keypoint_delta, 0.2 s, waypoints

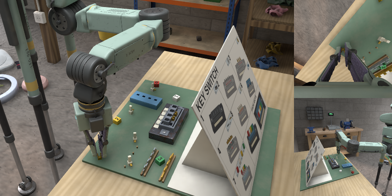R -134 600 593, 0 100 0, 94 0 34, 10. Base. Camera 642, 0 59 81, 100 1 0

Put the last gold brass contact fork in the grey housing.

R501491501510501503491501497 B500500500
